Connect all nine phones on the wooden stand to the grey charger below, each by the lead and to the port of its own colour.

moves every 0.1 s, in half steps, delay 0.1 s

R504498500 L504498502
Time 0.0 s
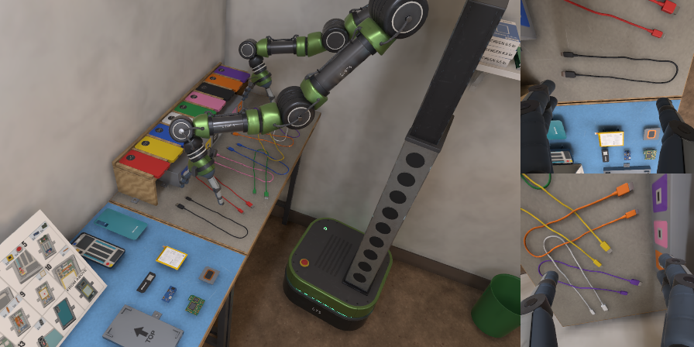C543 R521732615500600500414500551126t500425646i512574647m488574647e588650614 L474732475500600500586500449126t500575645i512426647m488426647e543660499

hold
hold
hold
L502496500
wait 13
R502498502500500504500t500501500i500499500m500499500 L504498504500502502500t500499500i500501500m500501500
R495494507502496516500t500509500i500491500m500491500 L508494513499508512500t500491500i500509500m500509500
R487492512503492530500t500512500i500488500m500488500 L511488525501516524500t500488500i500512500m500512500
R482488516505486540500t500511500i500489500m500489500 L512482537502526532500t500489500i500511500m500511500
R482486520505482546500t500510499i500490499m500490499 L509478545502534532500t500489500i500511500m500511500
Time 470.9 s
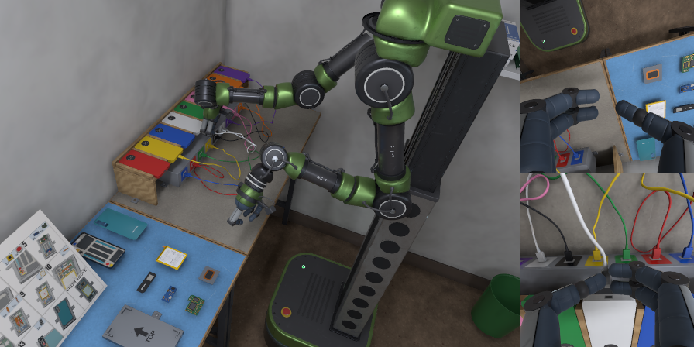C543 R474731555495600505468503405003t500490629i512510630m488510630e557668541 L509723439493600502433497426018t500518629i512483631m488483631e609685436

hold
R492498504500506500500t500516488i500487492m500487492
R484496505500510500500
R480494507t500517487m500486492
R484496505i500486491
R488496506
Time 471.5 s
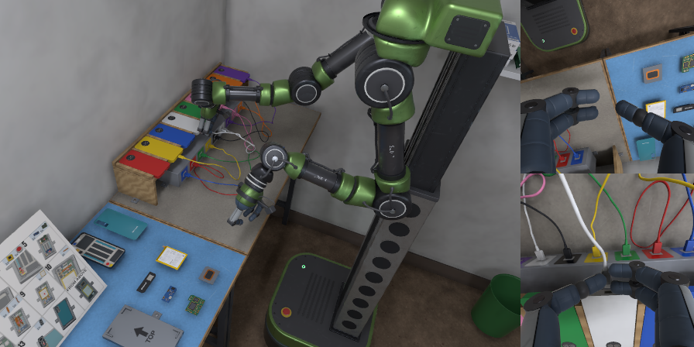C543 R471731556495600506464503407003t500490629i512510630m488510630e553664541 L509724439493600502433497426018t500518629i512483631m488483631e609685436

R494498506t500518486i500485491m500485491
R494498506500494502500
R494496506502488502500t500519484i500485490m500484490
R494496504502500502500
R492496502500514500500
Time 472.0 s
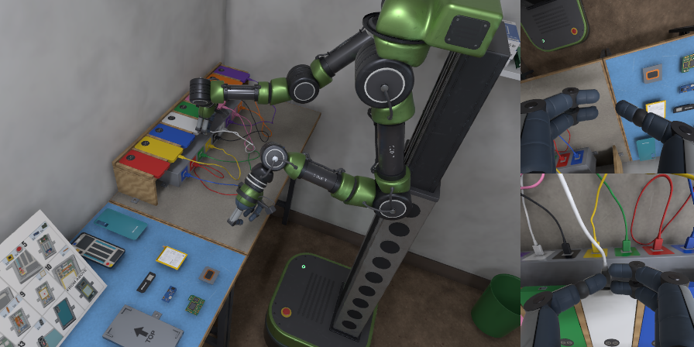C543 R469731557495600506467504406003t500490629i512510630m488510630e552663541 L509723439493600502433497426018t500518629i512483631m488483631e609685436

R494496502500506500500
R496496506500490502500
R498500506505482514500
R498502504509488526500
R498500504507494524500
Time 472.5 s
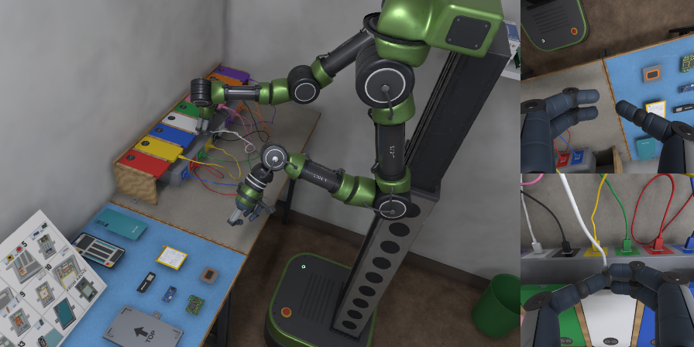C543 R469731557490599508469504405003t500490629i512510630m488510630e555666541 L509723439493600502433497426018t500518629i512483631m488483631e609685436

hold
hold
hold
hold
hold
R494494504496500490500
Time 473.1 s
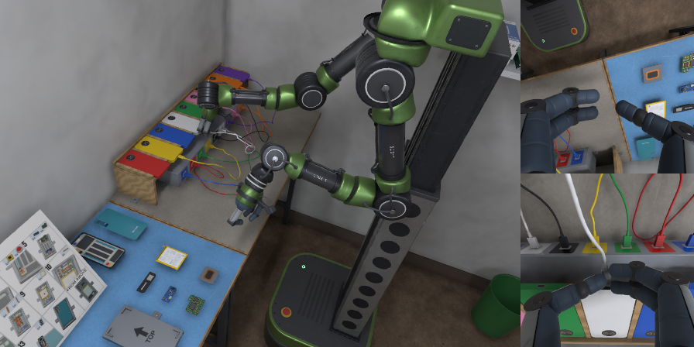C543 R469732557484598509470503405003t500490629i512510630m488510630e559669541 L509723439493600502433497426018t500518629i512483631m488483631e609685436

R492492504493502478500
R490492504493508478500
R492492502495512484500
R494494504498502494500
R494496506500488502500
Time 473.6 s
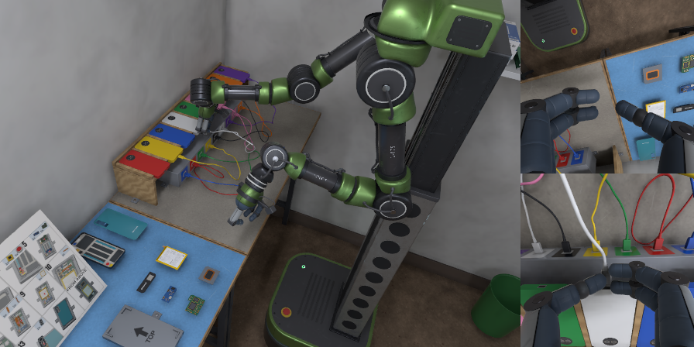C543 R469731557496600506466504406003t500490629i512510630m488510630e550662541 L509723439493600502433497426018t500518629i512483631m488483631e609685436

R496500506505484516500
R498502506507488526500
R498500504507494526500
hold
hold
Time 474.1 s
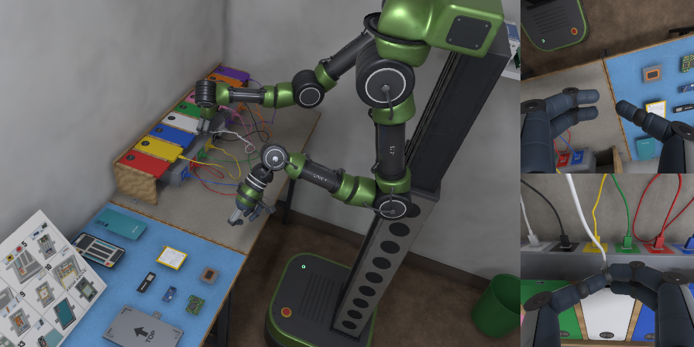C543 R469731557484598508473503404003t500490629i512510630m488510630e559670541 L509723439493600502433497426018t500518629i512483631m488483631e609685436

hold
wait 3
R500498502t500515489i500488493m500487492
R502500502t500505497i500496498m500495498
Rt500499500i500501500m500501500
R504500500t500498500i500502500m500502500
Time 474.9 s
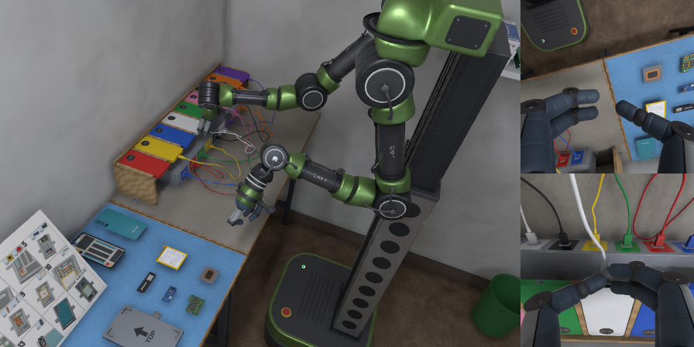C543 R469731557482598509473504404003t500490629i512510630m488510630e560670541 L509724439493600502433497426018t500518629i512483631m488483631e609685436

R512502498500504506500t500496500i500504500m500504500
R522504497502506510500t500495500i500505500m500505500
R530506493501508514500t500495500
R532504493501508516500
R532506493501508516500t500498501
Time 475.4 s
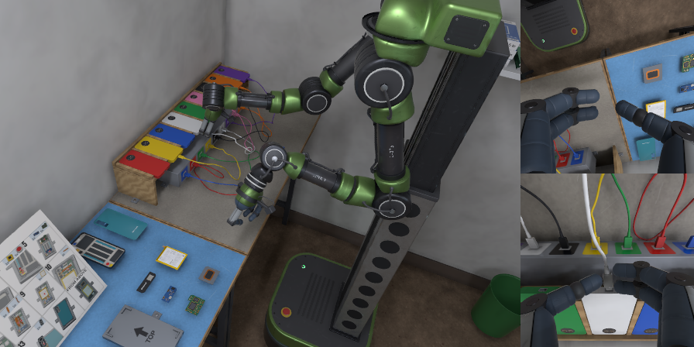C543 R472732556476597510469502405014t500484629i512515630m488515630e566675541 L509724439493600502433497426018t500518629i512483631m488483631e609685436

R530506493501508516500
R522504495
hold
hold
hold
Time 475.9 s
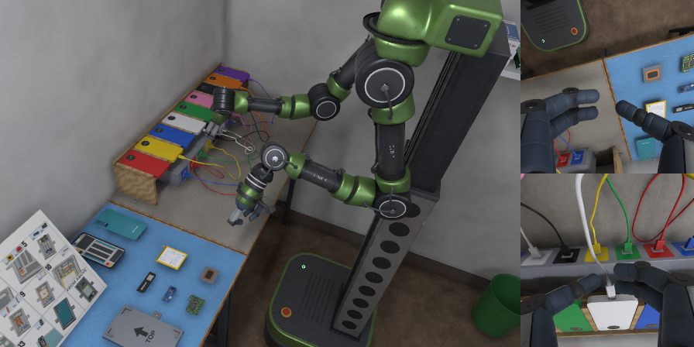C543 R476733555470595512466501406015t500483630i512516630m488516630e573679540 L509724439493600502433497426018t500518629i512483631m488483631e609685436

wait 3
R504498500
hold
R504498502
hold
hold
R500498498506488504500
R496498494512476508500
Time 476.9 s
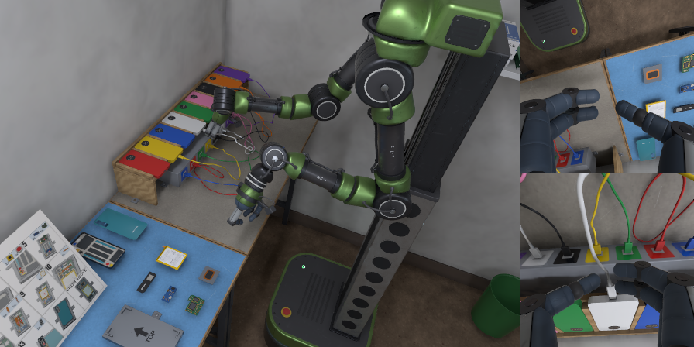C543 R476733556470595512466501406015t500483630i512516630m488516630e573679540 L509724439493600502433497426018t500518629i512483631m488483631e609685436

R494500492518468513500
R492500492518468513500
R492500492512476510500
R494498492
R494498496
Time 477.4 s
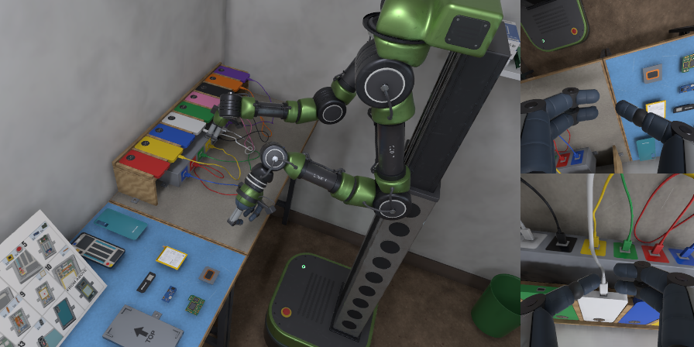C543 R474733554461591514484508402015t500483630i512516630m488516630e579682540 L509723439493600502433497426018t500518629i512483631m488483631e609685436

R494498498
R494498502
R496498502500500500500
R498496502498500492500
R500494502495500484500
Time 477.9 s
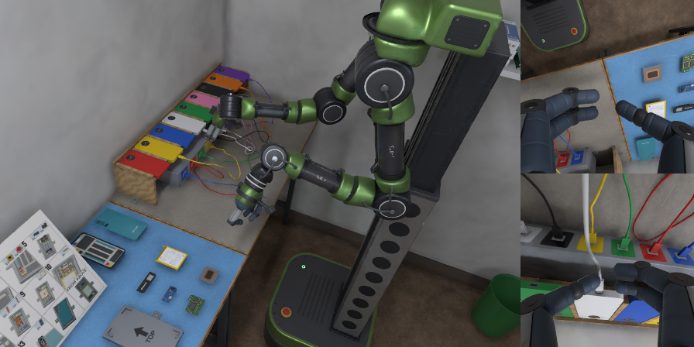C543 R472733554460591514486509401015t500483629i512516630m488516630e577681539 L509724439493600502433497426018t500518629i512483631m488483631e609685436

R500490502493500478500
R500488502493500476500t500499500
R500488500493500476500
R500488500493500478500
R500492500493500484500
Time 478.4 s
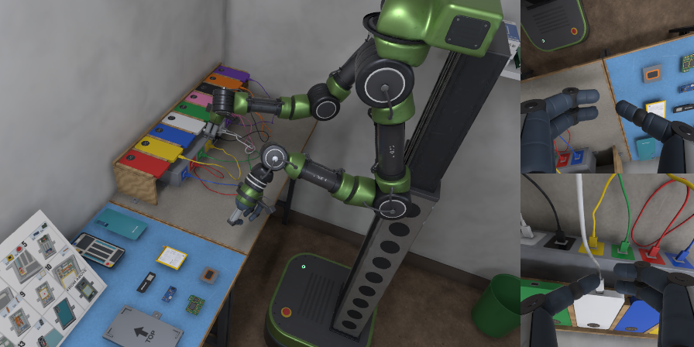C543 R473732554475596510487506401016t500483630i512516630m488516630e570677540 L509724439493600502433497426018t500518629i512483631m488483631e609685436

hold
hold
hold
hold
R500498498
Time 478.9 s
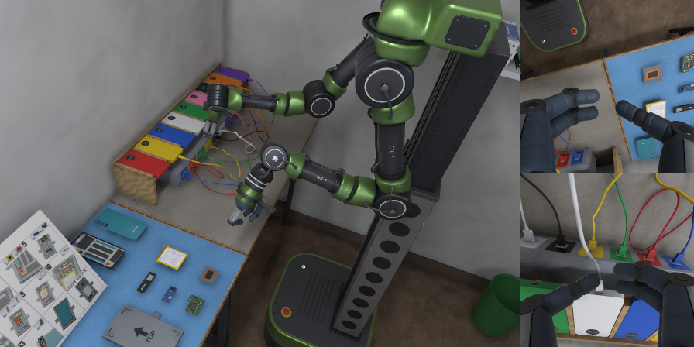C543 R473731554480598507487504401016t500483630i512516630m488516630e567676540 L509723439493600502433497426018t500518629i512483631m488483631e609685436

R498498496
R496500496t500501500
R492500496
R490500498
R486498499
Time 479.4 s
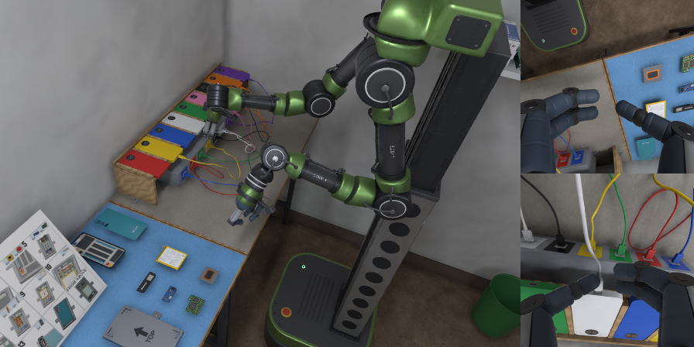C543 R472731553480598507487505401015t500484629i512516630m488516630e567675540 L509723439493600502433497426018t500518629i512483631m488483631e609685436

R484498501
R482498501t500498501
R480498501
R490502502
hold
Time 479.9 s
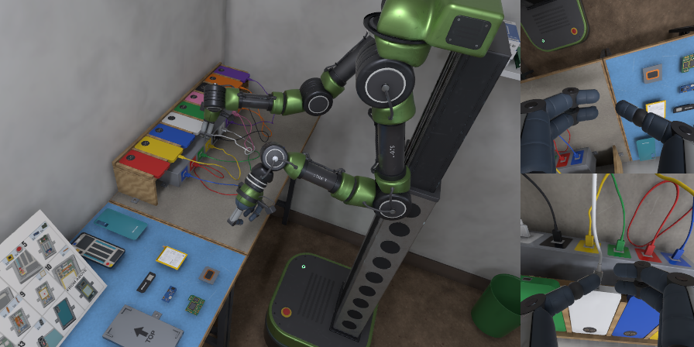C543 R469731553480598507487505401016t500483629i512516630m488516630e564673540 L509724439493600502433497426018t500518629i512483631m488483631e609685436

hold
hold
hold
hold
hold
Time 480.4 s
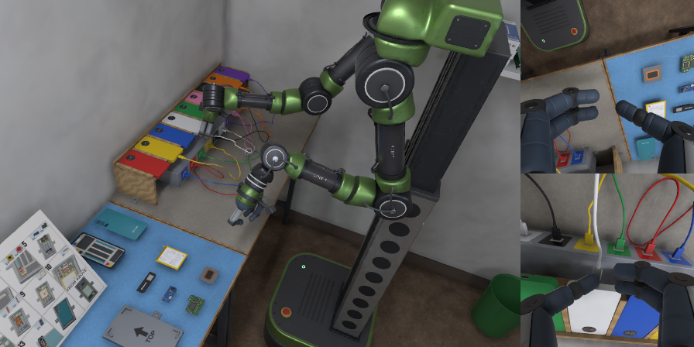C543 R469731553480598507487505401016t500483630i512516630m488516630e564673540 L509723439493600502433497426018t500518629i512483631m488483631e609685436

hold
R504490500
R510484500500502500500
R516486503500512502500
R522494505500522504500
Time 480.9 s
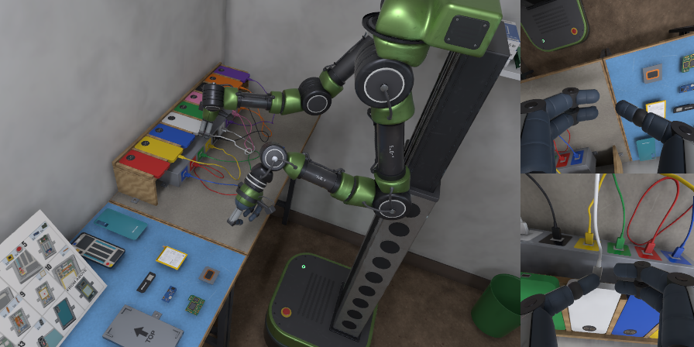C543 R469730553480598507486505401016t500483630i512516630m488516630e564673540 L509724439493600502433497426018t500518629i512483631m488483631e609685436

R526500507498530506500
R530502509498534508500
R530502509496534508500
R528502507498532508500
R520502505498524504500
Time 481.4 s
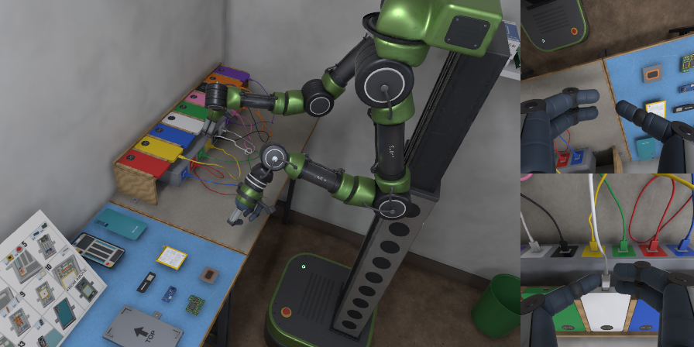C543 R474730555477597510465502406016t500483630i512516630m488516630e567675540 L509724439493600502433497426018t500518629i512483631m488483631e609685436

R512500502
hold
hold
hold
R504508500505502514500
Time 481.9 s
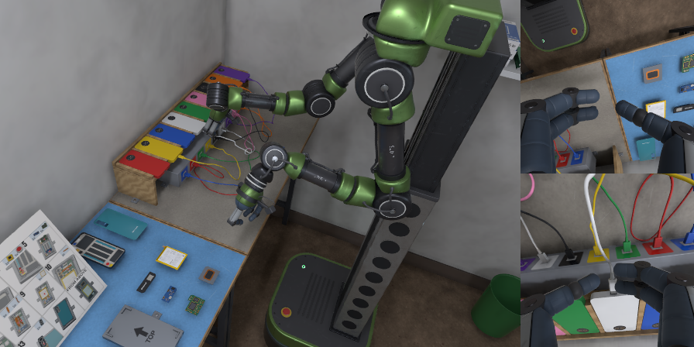C543 R476730555477597512458501409016t500483630i512516630m488516630e567675540 L509724439493600502433497426018t500518629i512483631m488483631e609685436

R504518498511502528500
R506528496515504539500
R506526498516504541500
R506520502511504530500
R504510506
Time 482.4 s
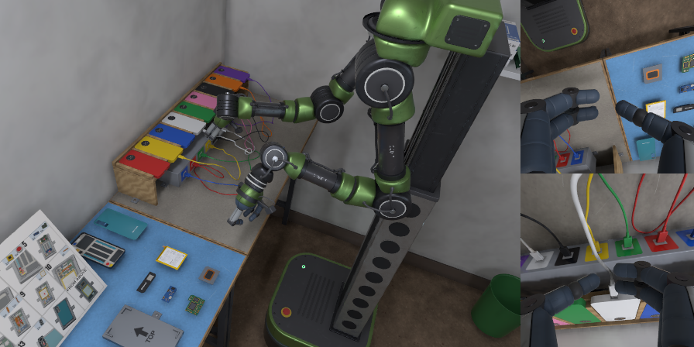C543 R476735555457588521456499410016t500483630i512516630m488516630e578681539 L509723439493600502433497426018t500518629i512483631m488483631e609685436

R500502508
R498500506
R496498504
R496498504
R498494502496500494500
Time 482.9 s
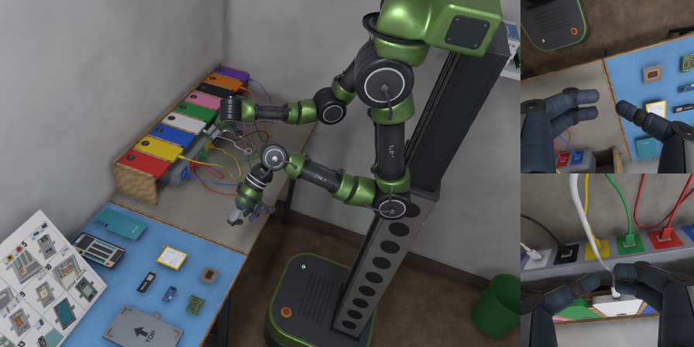C543 R475735556455587521455499411016t500483630i512516630m488516630e578681539 L509724439493600502433497426018t500518629i512483631m488483631e609685436

R502492502495500484500
R502488500491500478500
R500486500489500476500
R500486500489500474500
R502486500489500474500
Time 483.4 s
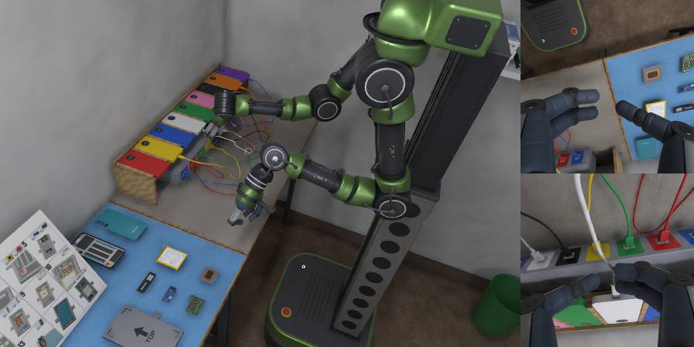C543 R475733556467593516455500411016t500483630i512516630m488516630e571678540 L509724439493600502433497426018t500518629i512483631m488483631e609685436

R502486502489500474500
R502488502489500476500
R502490500493500484500
hold
hold
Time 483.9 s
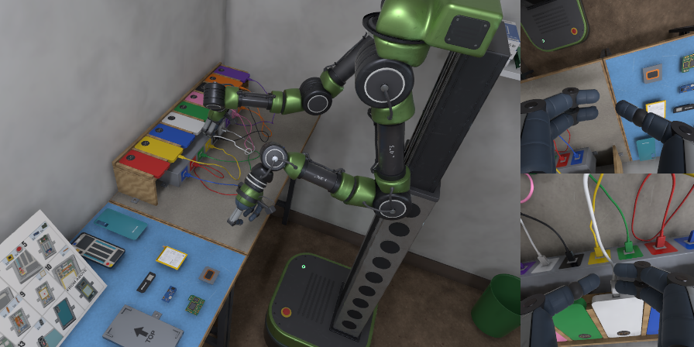C543 R475732556481598510455501411016t500483630i512516630m488516630e564673541 L509724439493600502433497426018t500518629i512483631m488483631e609685436

hold
R502498502
R500500502
hold
R500500502
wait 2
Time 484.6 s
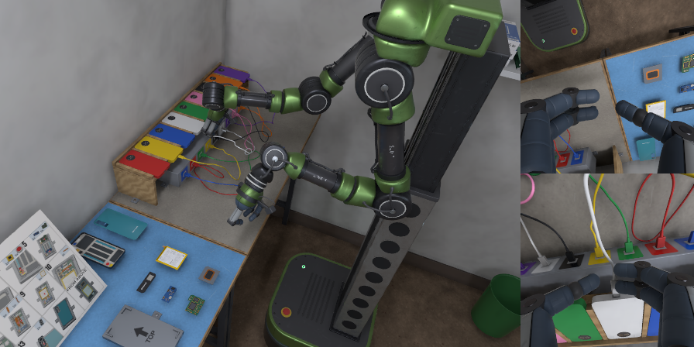C543 R475732556482598510455501411016t500483630i512516630m488516630e564673541 L509724439493600502433497426018t500518629i512483631m488483631e609685436

hold
R502502500
R500504502
R500508502
R500508502
R500508502
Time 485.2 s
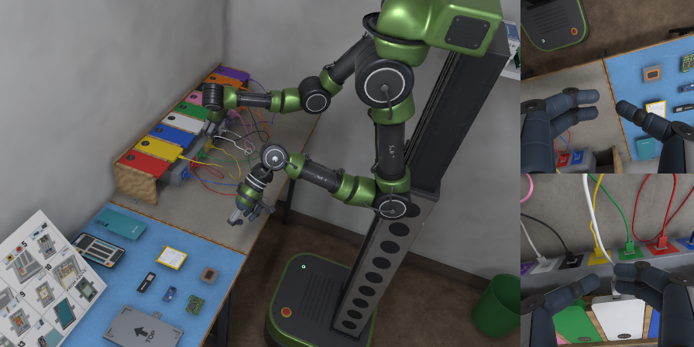C543 R475733556482598510455501411016t500483630i512516630m488516630e563673541 L509724439493600502433497426018t500518629i512483631m488483631e609685436

R500508500
R500508500
R502508500
R506506496
R510502494
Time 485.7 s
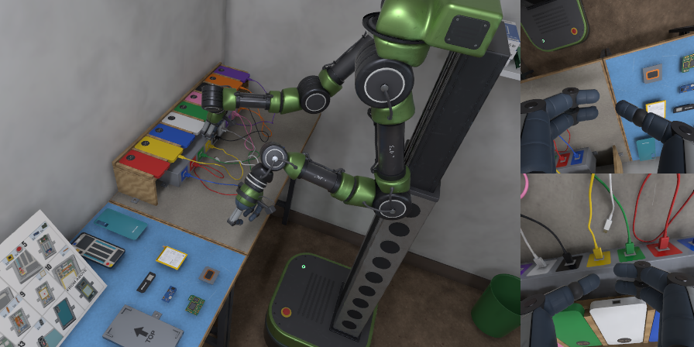C543 R474735556481598510455501411016t500483630i512516630m488516630e563672541 L509724439493600502433497426018t500518629i512483631m488483631e609685436

R514500491
R516496493
R512496494
hold
hold
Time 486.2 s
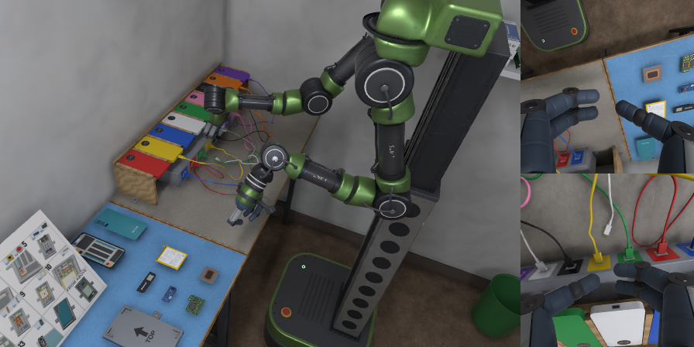C543 R476735555481598510455501411016t500483630i512516630m488516630e565674540 L509723439493600502433497426018t500518629i512483631m488483631e609685436

hold
R526492489500498498500t500499500i500502500m500501500
R551486478500494496500
R575484463498484492500i500501500
R586482453498474488500
R584486451499464484500
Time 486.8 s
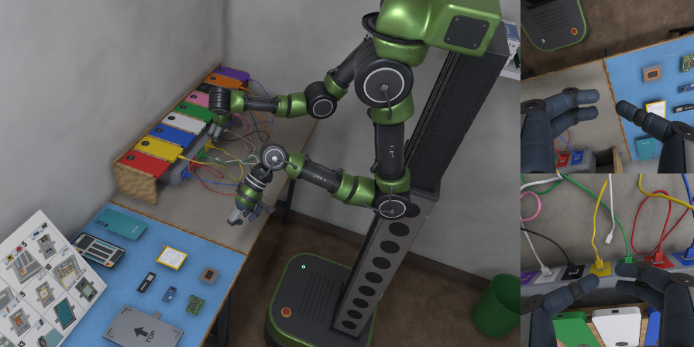C543 R484733551484598509460502408018t500482630i512517630m488517630e574679539 L509724439493600502433497426018t500518629i512483631m488483631e609685436

R578492451499460482500
R574502451499458484500
R574512451498456488500
R570518457498460492500
R561518464500466496500
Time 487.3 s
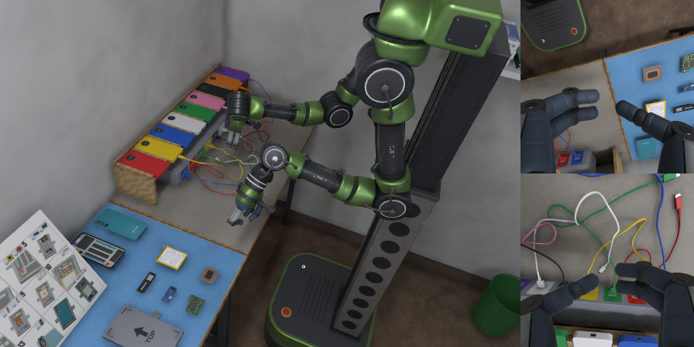C543 R500733540492600505488504401018t500482630i512517630m488517630e588685538 L509724439493600502433497426018t500518629i512483631m488483631e609685436

R541514478500478498500
R522508489
hold
hold
hold
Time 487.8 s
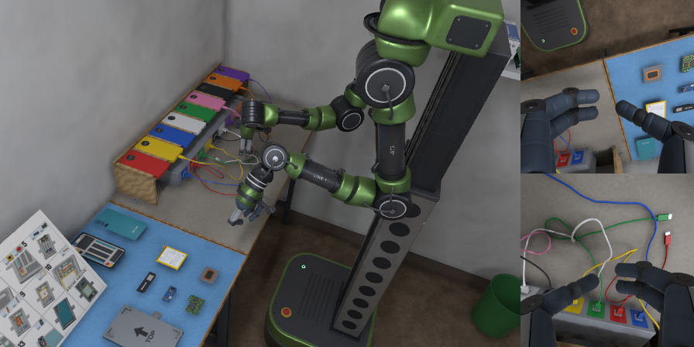C543 R506735536493600504501504400018t500482630i512517630m488517630e594687538 L509723439493600502433497426018t500518629i512483631m488483631e609685436

hold
R510514498500490500500
R516530499500478500500
R520542499498470500500
R522546499498468500500
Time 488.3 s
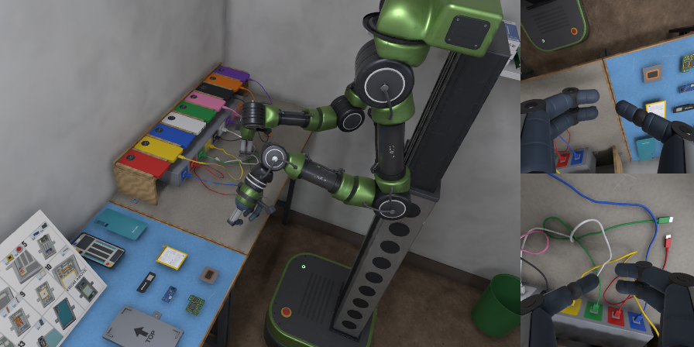C543 R508738536493600503508504400018t500482630i512517630m488517630e597688539 L509724439493600502433497426018t500518629i512483631m488483631e609685436

R520544499498470500500
R518538499500474500500
R512526498500482502500
hold
hold
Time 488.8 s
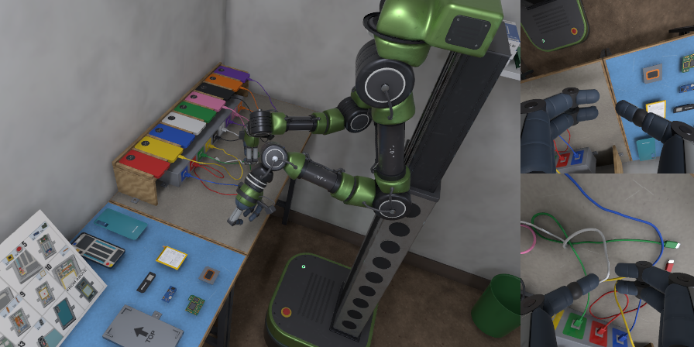C543 R511746536493600501526503403018t500482630i512517630m488517630e603689540 L509723439493600502433497426018t500518629i512483631m488483631e609685436

hold
hold
R502516500t500502499i500499500m500499500
R500534500t500504498i500498499m500498499
R500542500t500501500i500499500m500499500
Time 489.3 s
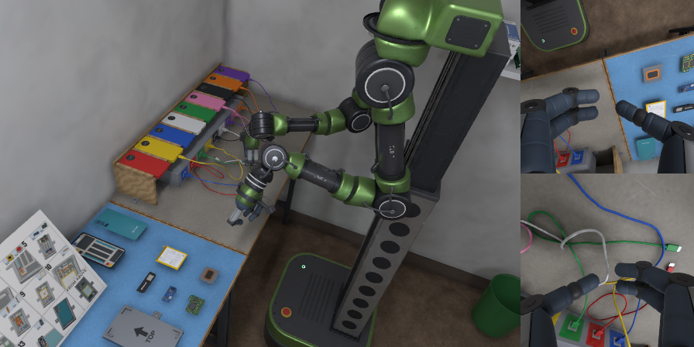C543 R511749536492600501526503404016t500483629i512517630m488516630e603689540 L509724439493600502433497426018t500518629i512483631m488483631e609685436

R500538500
R502524500
R502512500
hold
Rt500504500i500496500m500496500
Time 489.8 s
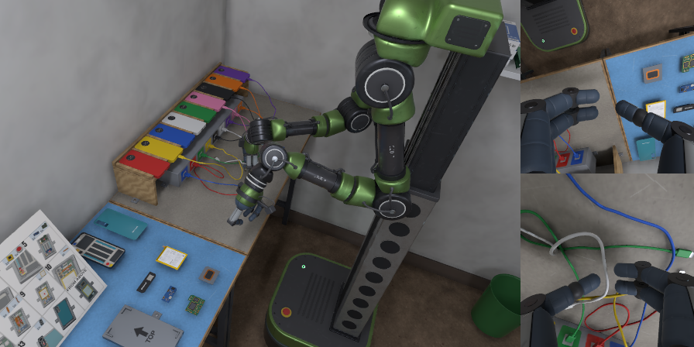C543 R510754536492600501526503404015t500483629i512516630m488516630e602689540 L509724439493600502433497426018t500518629i512483631m488483631e609685436

Rt500505500i500495500m500495500
Rt500505500
Rt500505500i500495500m500495500
Rt500505500i500495500m500495500
Rt500505500i500495500m500495500
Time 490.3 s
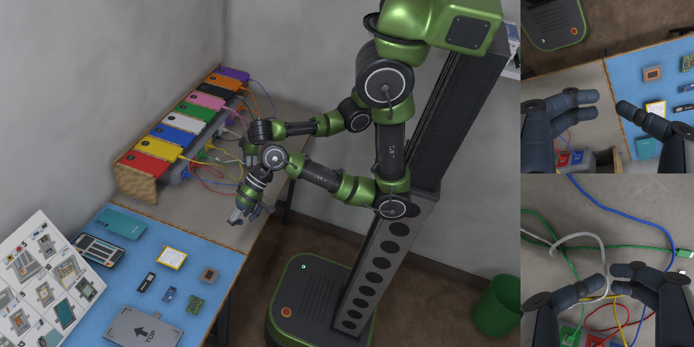C543 R510754536492600501526503404002t500490629i512510631m488509630e602689540 L509724439493600502433497426018t500518629i512483631m488483631e609685436

Rt500505500i500495500m500495500
Rt500505500i500495500m500495500
Rt500501499i500494499m500494499
Ri500494499m500494499
Rt500503498i500498498m500498498
Rt500506497i500498498m500498498
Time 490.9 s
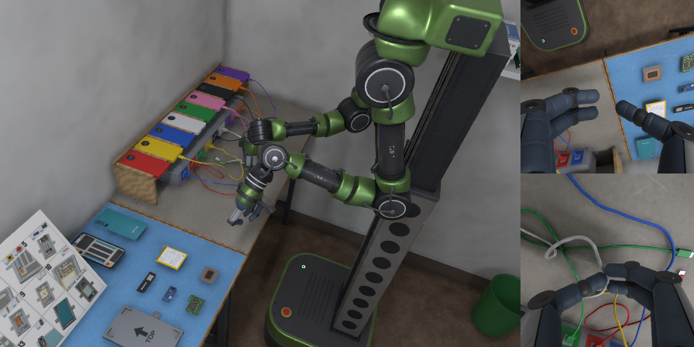C543 R510754536492600501526503404000t500491631i512505631m488506632e602689540 L509724439493600502433497426018t500518629i512483631m488483631e609685436

Rt500508496i500497497m500497497
hold
hold
R498482502
R492464502
R482442503
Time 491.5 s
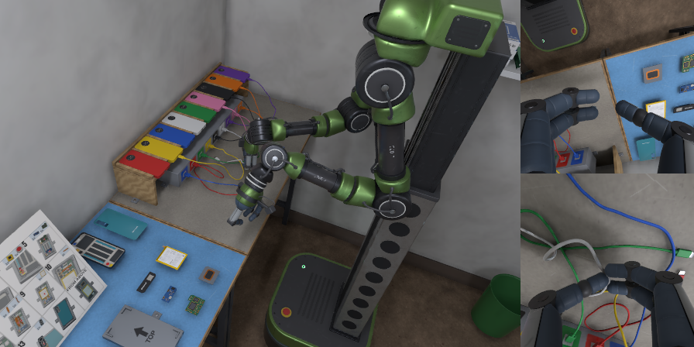C543 R510753536492600501526503404000t500493630i512506631m488506631e602689540 L509724439493600502433497426018t500518629i512483631m488483631e609685436

R476430505502502500500
R470424507t500505497
R468424509500504498500
R464424509500506498500
R464424509500506500500
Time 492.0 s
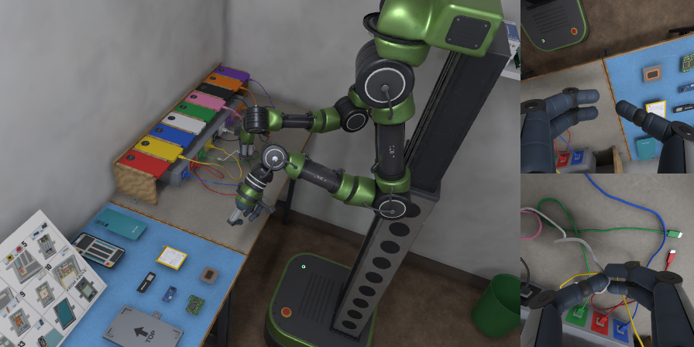C543 R504739537493600502525504403000t500493630i512506631m488506631e596688539 L509724439493600502433497426018t500518629i512483631m488483631e609685436

R462424509500508500500
R464426511500508500500
R466432509500508500500
R472440509500506500500
R482460505
